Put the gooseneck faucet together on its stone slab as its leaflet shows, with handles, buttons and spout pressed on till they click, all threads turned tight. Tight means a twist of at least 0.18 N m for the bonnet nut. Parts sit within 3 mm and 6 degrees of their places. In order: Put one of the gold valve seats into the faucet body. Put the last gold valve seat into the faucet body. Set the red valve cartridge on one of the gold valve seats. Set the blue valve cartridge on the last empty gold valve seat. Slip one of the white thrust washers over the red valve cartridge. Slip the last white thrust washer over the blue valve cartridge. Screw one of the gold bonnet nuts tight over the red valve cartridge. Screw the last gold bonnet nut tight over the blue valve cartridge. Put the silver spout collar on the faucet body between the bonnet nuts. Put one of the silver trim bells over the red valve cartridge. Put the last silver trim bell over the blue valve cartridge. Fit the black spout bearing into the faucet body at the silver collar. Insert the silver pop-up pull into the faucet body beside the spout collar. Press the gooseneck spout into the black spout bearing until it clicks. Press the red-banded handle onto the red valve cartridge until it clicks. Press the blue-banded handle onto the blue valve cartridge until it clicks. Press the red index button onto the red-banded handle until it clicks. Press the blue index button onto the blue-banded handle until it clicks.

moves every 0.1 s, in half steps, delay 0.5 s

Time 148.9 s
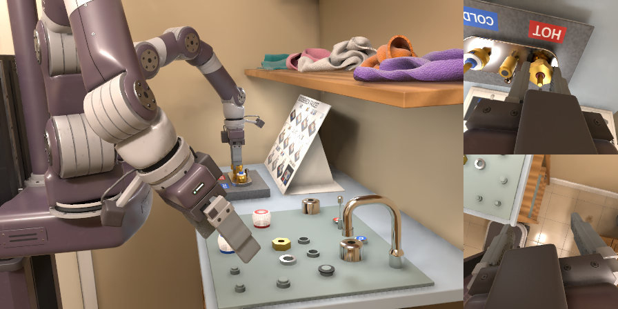C512 R498562398547583529552500415094e449460419 L502591623500600500489500599035e467490582

L499500497498610499500
L497500496498610499500
L497500496498610499500
L497500496498610499500
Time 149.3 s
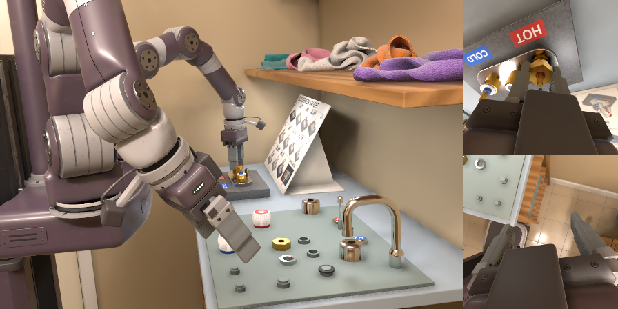C512 R498562398547583529552500415094e449460419 L502591623500600500552500585035e467490582

L497500496498610499500
L497500496498610499500
L497500496498610499500
L497500496498608499500
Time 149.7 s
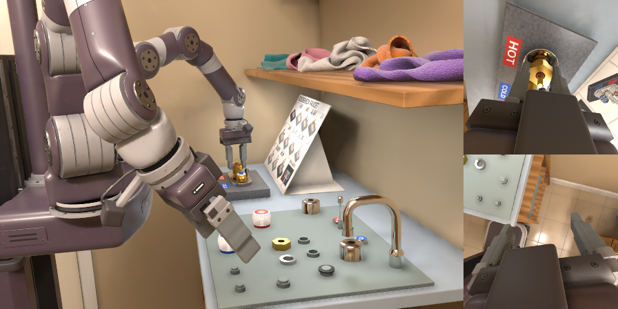C512 R498562398547583529552500415094e449460419 L502591623500600500598500518035e467490582

L497500496498610499500
L497500496498612499500
L497500496498610499500
L497500496498610499500
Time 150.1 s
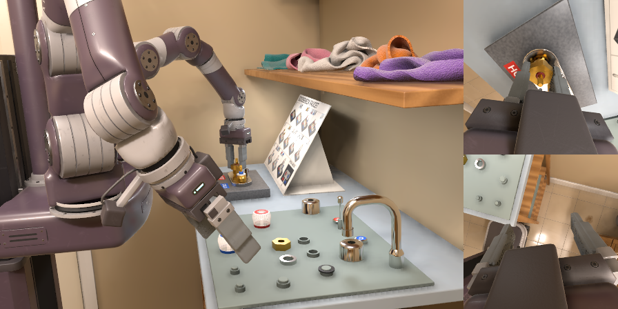C512 R498562398547583529552500415094e449460419 L502591623500600501579500439035e468490582

L497500496498608499500
L497500496498610499500
L497500496498610499500
L497500496497610501500
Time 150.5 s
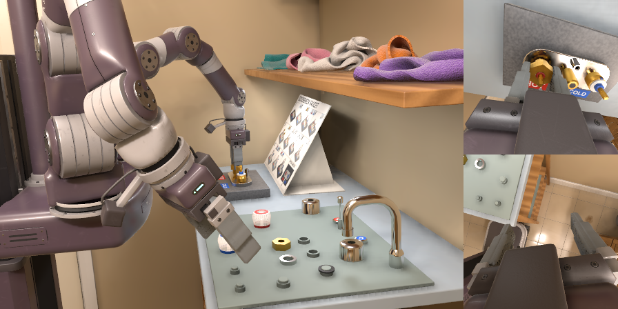C512 R498562398547583529552500415094e449460419 L502591623500600501507501400035e468490582

L497500496497610501500
L497500496497610501500
L496500498497606501500
L496498498497586501500
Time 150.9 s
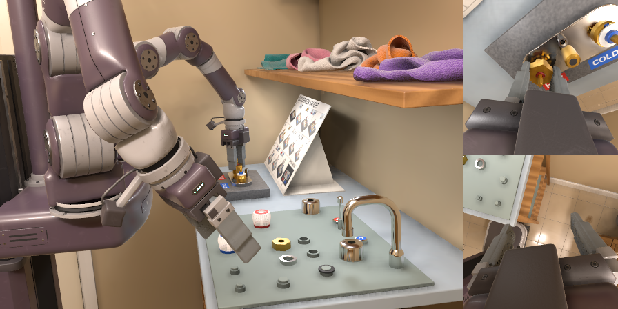C512 R498562398547583529552500415094e449460419 L502591623500600501424501435035e467490582

L497498496497562501513
L499498497497534501500
L498498499
hold
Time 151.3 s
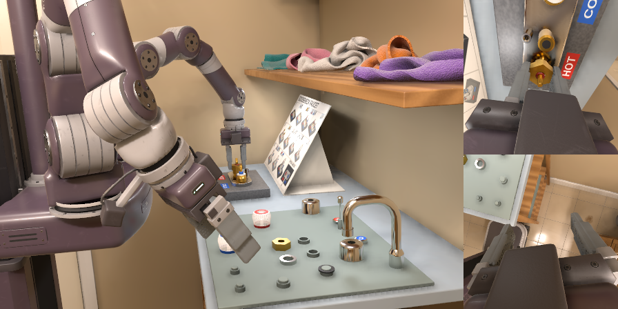C512 R498562398547583529552500415094e449460419 L502591623501600501400501502035e467490582

L500498500500492500500
L500498500500452500500
L498498499500410500500
L498498499502394501500
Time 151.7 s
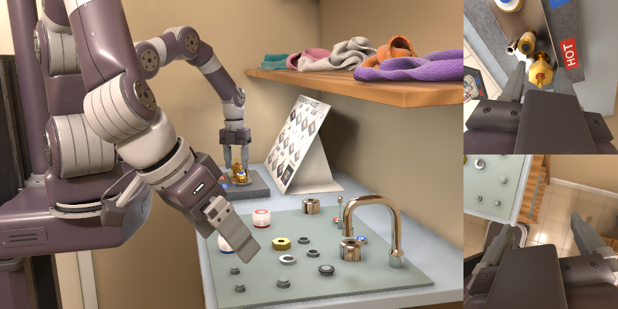C512 R498562398547583529552500415094e449460419 L502591623500600500409500541048e467490582

L498498499502392501500
L498498499500390500500
L498498499499388502500
L498498499499390502500
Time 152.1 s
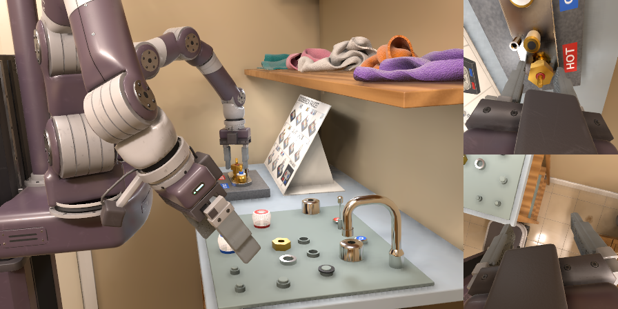C512 R498562398547583529552500415094e449460419 L502591623500600500401500517048e468490582

L500498500500390500500
L500498500500390500500
L498498499500390500500
L498498499501392503500
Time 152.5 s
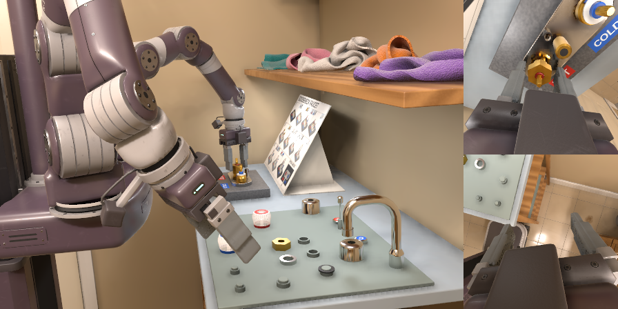C512 R498562398547583529552500415094e449460419 L502591623501600500421500438048e467490582

L498498499499390502500
L498500499500390500500
L498498499500390500500
L498498499500390500500
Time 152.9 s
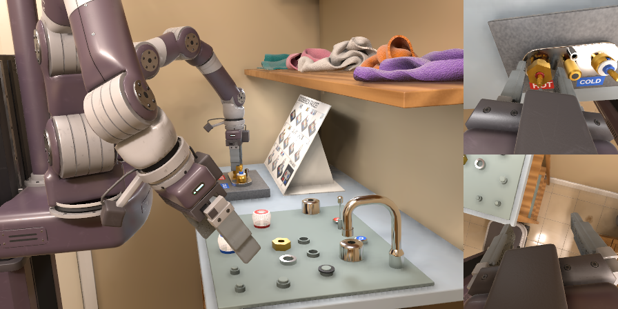C512 R498562398547583529552500415094e449460419 L502591623501600500494500400048e467490582

L498498499502390501500
L498498499502390501500
L500498500500390500500
L498498499500390500500
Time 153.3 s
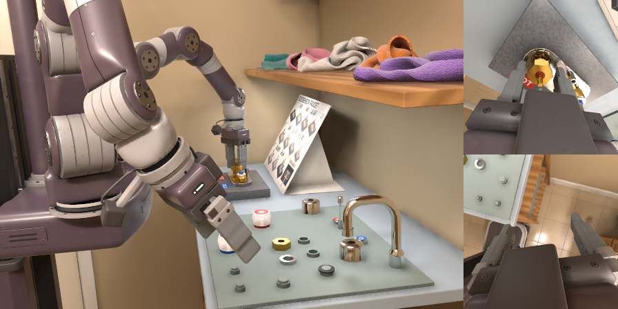C512 R498562398547583529552500415094e449460419 L502591623500600500577500436048e468490582

L498498499500390500500
L498498499500390500500
L498498499500390500500
L500498500500390500500
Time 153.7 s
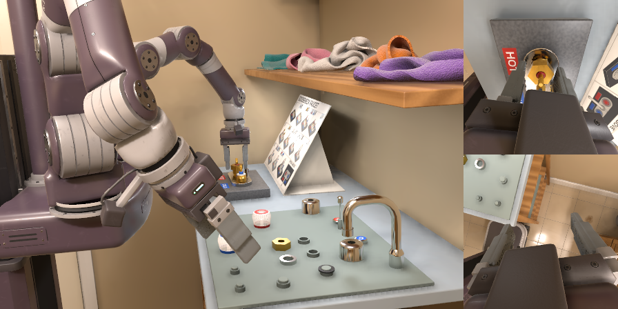C512 R498562398547583529552500415094e449460419 L502591623500600501600500503048e468490582

L500498500500394500500
L498498499500414500500
L498498499500438500500
L498498499500468500500
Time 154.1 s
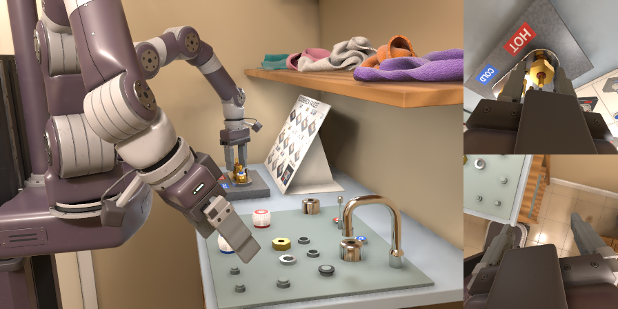C512 R498562398547583529552500415094e449460419 L502591623500600500564500577048e468490582

L498498499500490500500
hold
L498498499500500500475
hold
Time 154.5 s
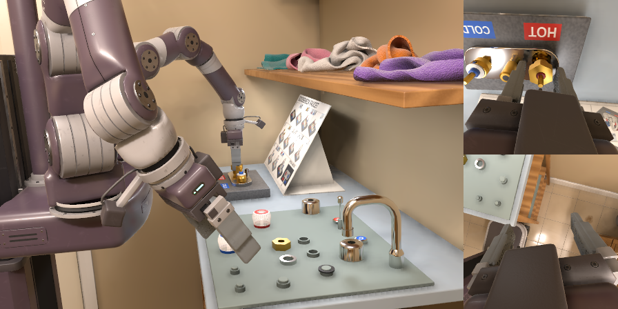C512 R498562398547583529552500415094e449460419 L502591623501600500494500600048e467490582

hold
hold
hold
hold
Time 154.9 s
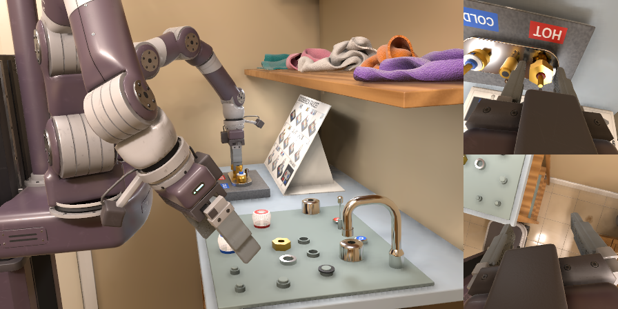C512 R498562398547583529552500415094e449460419 L502591623501600500489500599035e467490582

L499500497500546500500
L499500497500594500500
L499500497500610500500
L499500497500610500500
L499500497501610498500
L499500497499610497500
L499500497499610497500
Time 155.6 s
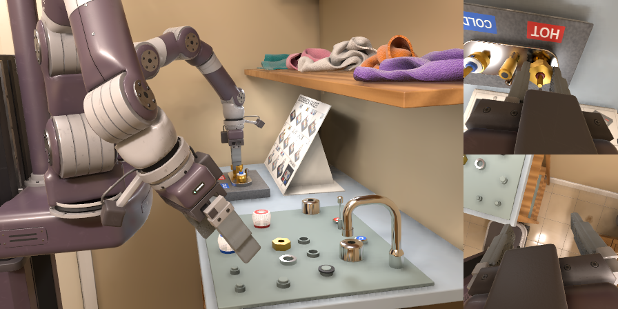C512 R498562398547583529552500415094e449460419 L502591623500600500503500600035e467490582

L499500497498612499500
L499500497498612499500
L497500496498610499500
L497500496498610499500
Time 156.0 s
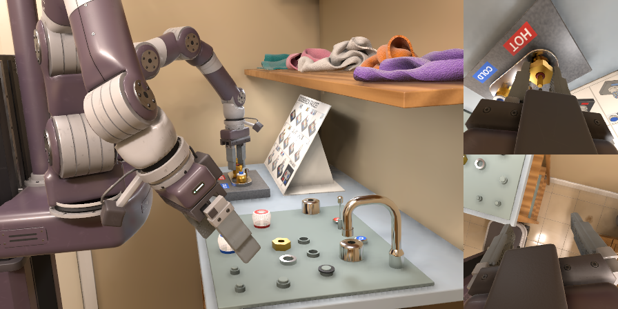C512 R498562398547583529552500415094e449460419 L502591623500600500575500566035e468490582

L497500496498608499500
L497500496498610499500
L497500496498610499500
L497500496496612498500
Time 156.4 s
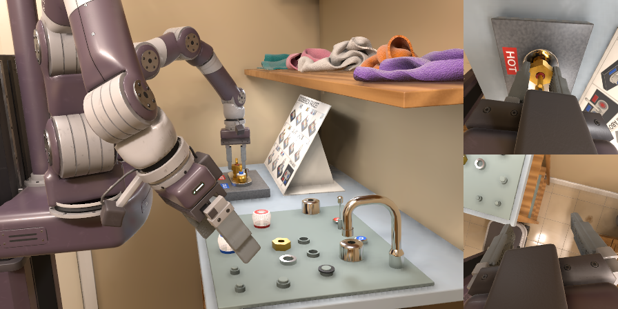C512 R498562398547583529552500415094e449460419 L502591623500600500599500487035e468490582

L497500496496612498500
L497500496498610499500
Re500498500 L496500498498608499500e496508498
L496500498496608498500
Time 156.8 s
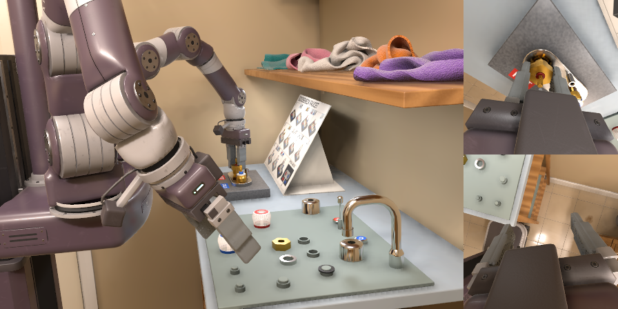C512 R498562398547583529552500415094e449460419 L503591623500600501558501418035e468490582

L496500498498610499500
L496500498497610501500
L496500498497606501500
L496500498497586501500
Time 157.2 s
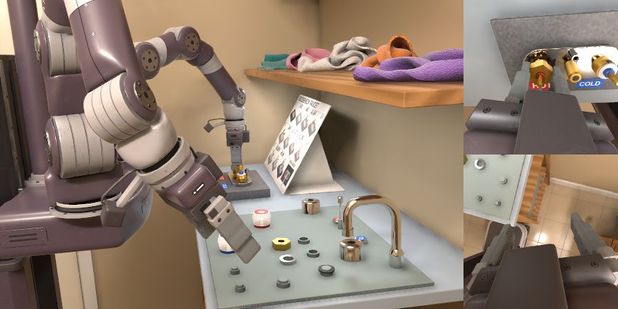C512 R498562398547583529552500415094e449460419 L503591623500600501477501403035e468490582

L498500499497562501500
L498498499497534501500
hold
hold
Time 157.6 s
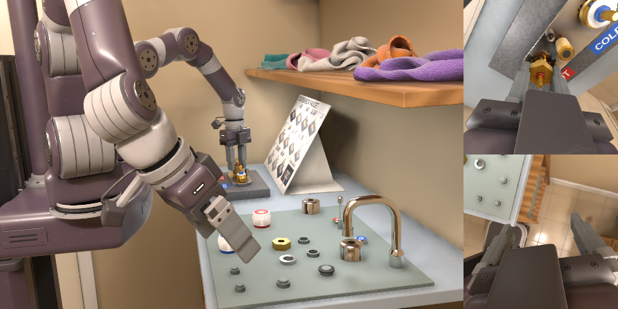C512 R498562398547583529552500415094e449460419 L503591623501600501413501451035e467490582

L498498499497516501500
L498498499497528501500
L498498499500520500500
hold
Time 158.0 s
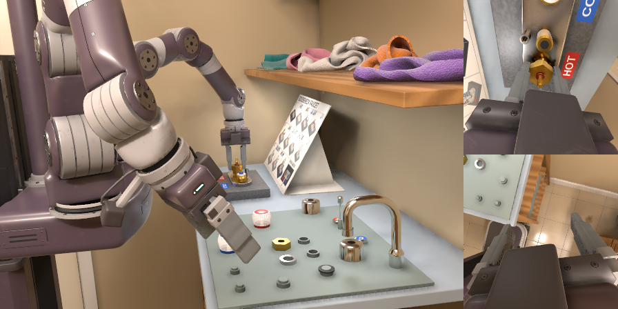C512 R498562398547583529552500415094e449460419 L502591623501600501400501498035e467491582

hold
L498498499500516500500
L498498499500528500500
L498498499500520500500
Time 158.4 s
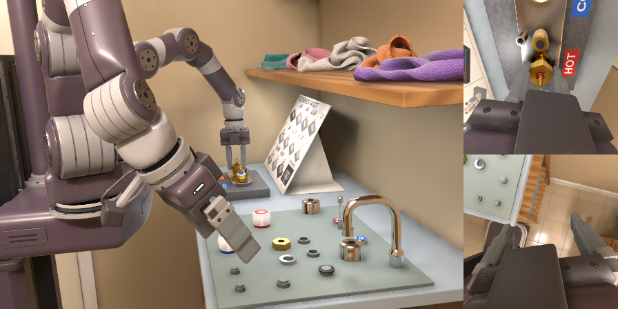C512 R498562398547583529552500415094e449460419 L502591623500600500400500509035e467491582

hold
hold
L498498499500516500500
L498498499500530500500
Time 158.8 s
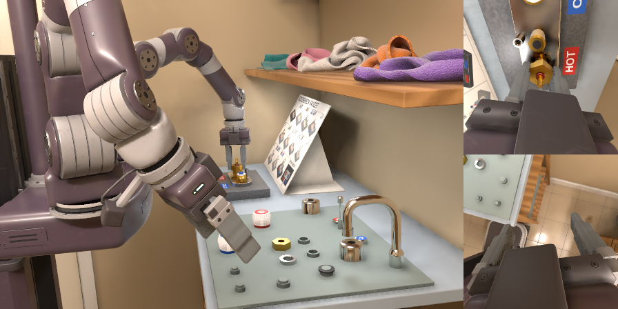C512 R498562398547583529552500415094e449460419 L502591623500600500402500520035e467490582

L498498499500522500500
hold
hold
L498498499500500500513
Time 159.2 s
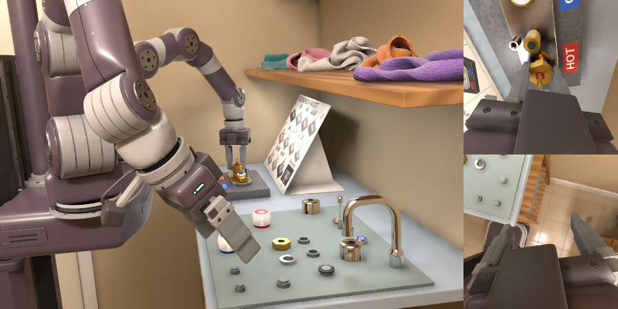C512 R498562398547583529552500415094e449460419 L502591623500600500404500527035e467490582

hold
hold
hold
L498498499500492500500
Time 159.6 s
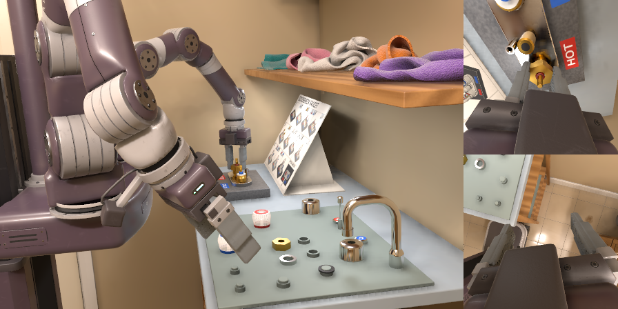C512 R498562398547583529552500415094e449460419 L502591623500600500408500539035e467490582

L498498499500454500500
L498498499500412500500
L498498499500394500500
L498500499499390502500
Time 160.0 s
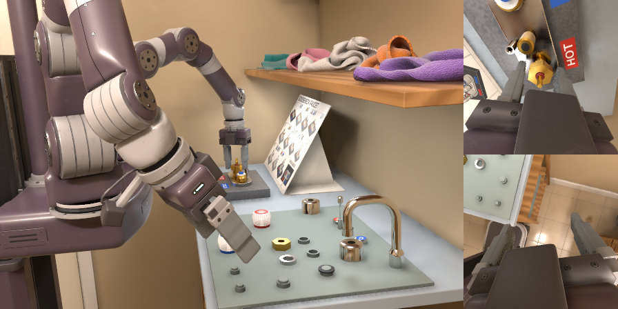C512 R498562398547583529552500415094e449460419 L502591623500600500408500539048e467490582

L500500500499390502500
L500498500500390500500
L498498499500390500500
L496498498500390500500
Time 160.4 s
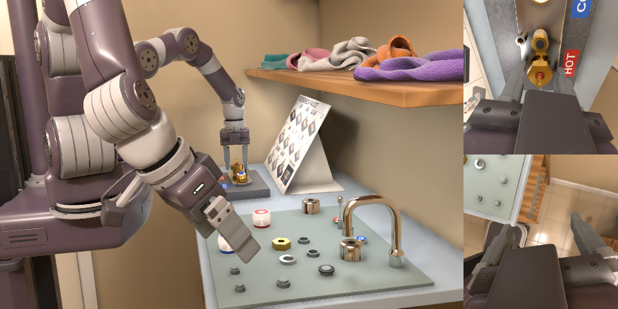C512 R498562398547583529552500415094e449460419 L502591623500600500400500495048e467490582

L498498499499392502500
L498498499499390502500
L498498499502390501500
L499498497502390501500
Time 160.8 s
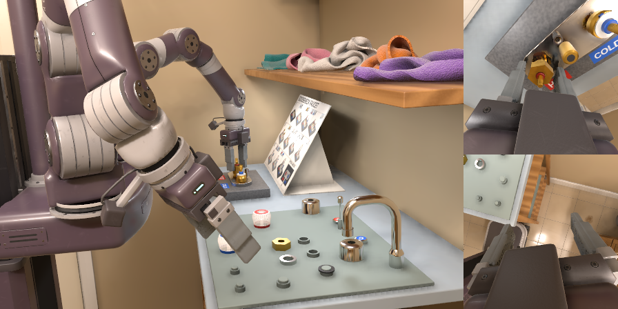C512 R498562398547583529552500415094e449460419 L502591623501600500437500422048e467491582

L501498498500390500500
L498498499500394500500
L497498501500412500500
L498500499500438500500
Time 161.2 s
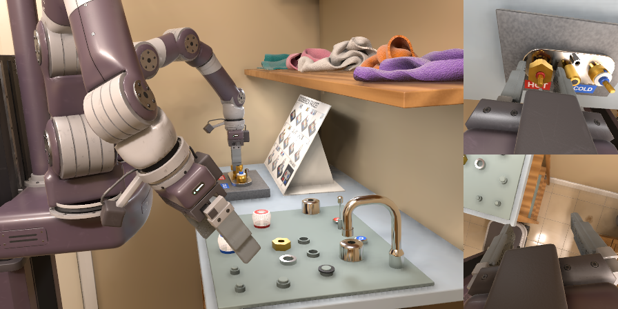C512 R498562398547583529552500415094e449460419 L502591623500600500525500403048e467490582

L498500499500466500500
hold
hold
L500498500500500500475
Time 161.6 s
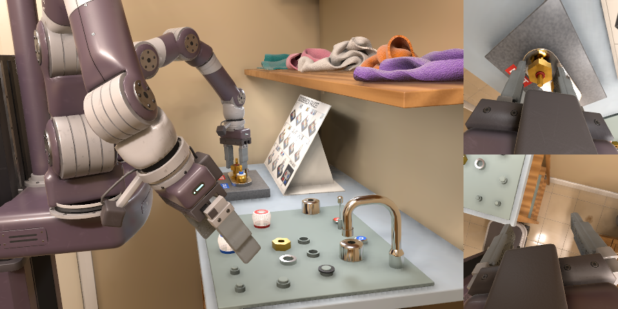C512 R498562398547583529552500415094e449460419 L502591623500600500581500442048e467490582

hold
L498498499
hold
L498498499500508500500
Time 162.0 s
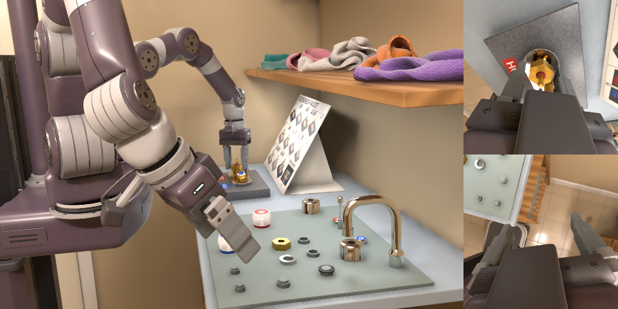C512 R498562398547583529552500415094e449460419 L502592623500600500592500461048e467490582

L498498499498548499500
L498498499498582499500
L498498499500560500500
hold
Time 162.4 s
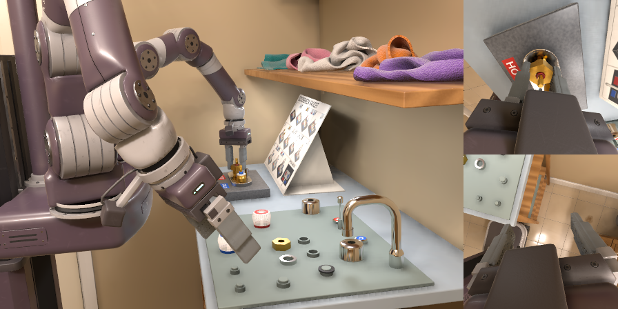C512 R498562398547583529552500415094e449460419 L502592623500600500592500461035e467490582

hold
L498498499498500499500
hold
hold
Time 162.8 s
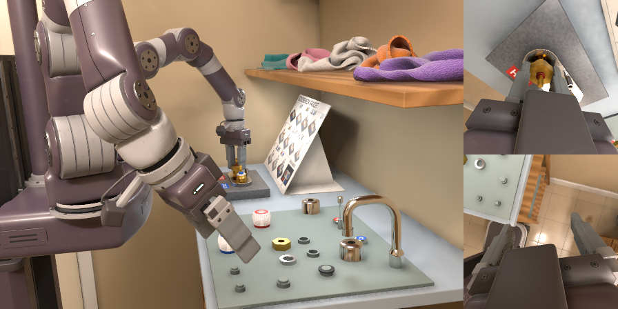C512 R498562398547583529552500415094e449460419 L502592623500600500571500429035e467491582

L499498497498546499500
L499498497498586499500
L499498497498562499500
L499498497498522499500
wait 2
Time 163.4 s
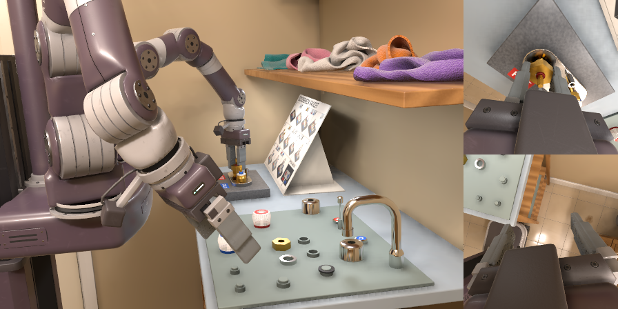C512 R498562398547583529552500415094e449460419 L502592623500600500568500427035e467491582

L499498497498546499500
L499498497498586499500
L499498497498562499500
L499498497498522499500
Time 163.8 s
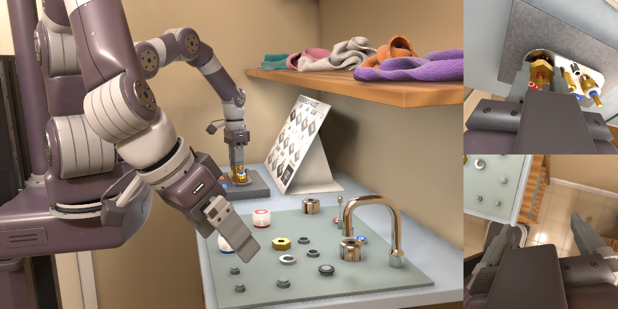C512 R498562398547583529552500415094e449460419 L502592623500600500533500406035e467491582

hold
hold
L499498497498504499511
hold
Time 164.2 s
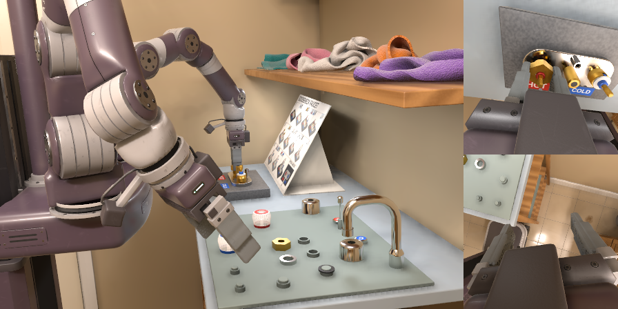C512 R498562398547583529552500415094e449460419 L502592623500600501501501400035e468491582

hold
hold
L498494499500500500500
L498472499500496500500
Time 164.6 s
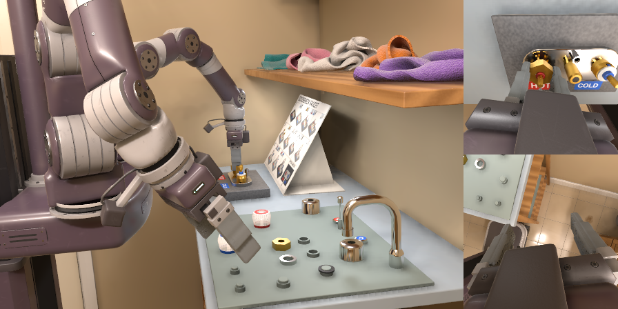C512 R498562398547583529552500415094e449460419 L502592623500600500493500400035e467491582

L499444497500490500500
L499422488500480500500
L501414474500472500500
L507424448500470500500
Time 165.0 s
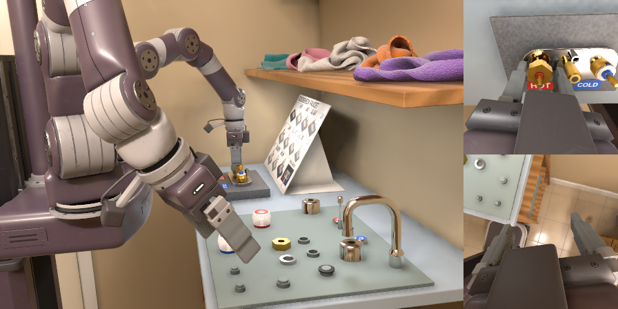C512 R498562398547583529552500415094e449460419 L502592623500600500491500400046e467491582

L512442426500472500508
L513468409499478502500
L515492401497480501500
L514508398498482499500
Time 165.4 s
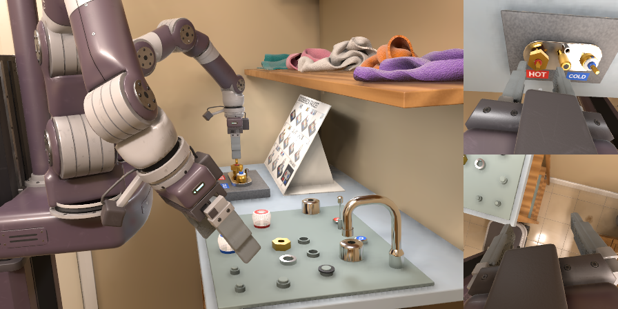C512 R498562398547583529552500415094e449460419 L502579621500600500502500400046e465484579

L514514398498484499500
L513518400497484501500
L514518398497486501500
L514518398498488499500
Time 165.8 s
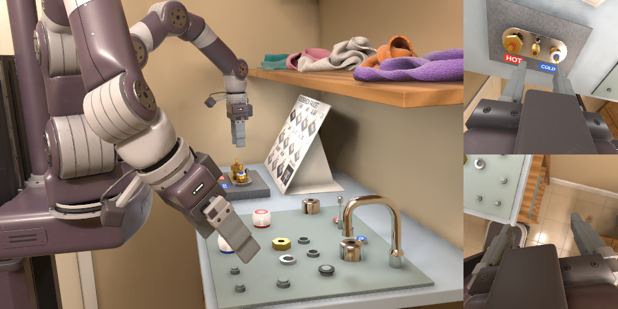C512 R498562398547583529552500415094e449460419 L505569604500600501521501402046e462474567

L514518398498488499500
L513518400498488499500
L514518398498490499500
L513518400498490499500
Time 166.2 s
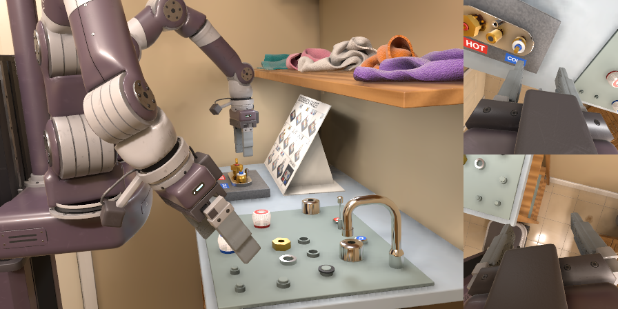C512 R498562398547583529552500415094e449460419 L509572582500600500534500406054e462471557

L513518400497490501500
L514518398497490501500
L515520401498490499500
L515520401498490499500
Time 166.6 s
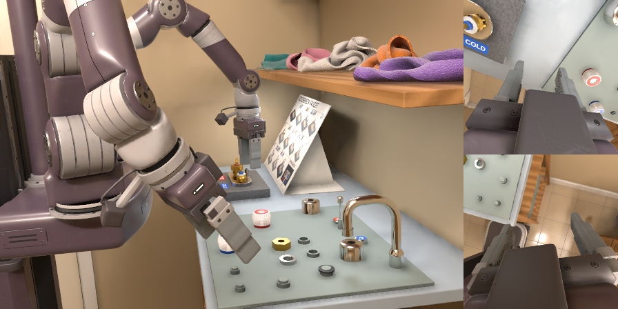C512 R498562398547583529552500415094e449460419 L512576560501600501542500409054e464470547

L516518399498490499500
L514518398498488499500
L514518398498486499500
L515518401498486499500
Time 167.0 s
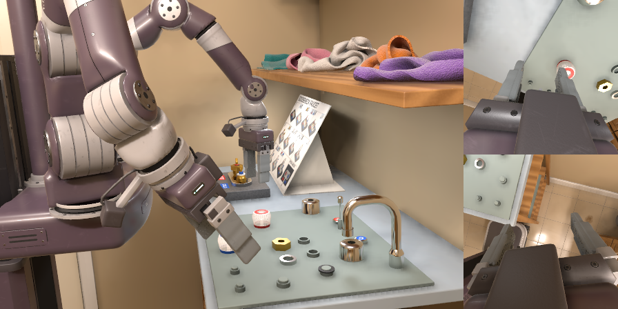C512 R498562397547583529552500415094e449460419 L516580535500600500550500413054e469473535

L515520401498484499500
L514524402498482499500
L513528409498482499500
L509530431498484499500
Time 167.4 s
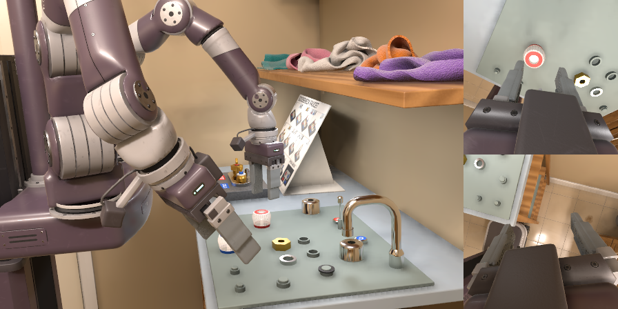C512 R498562397547583529552500415094e449460419 L519584516500600501556501417054e472476527

L504528455496488498500
L502516479
L498504495498498499500
hold
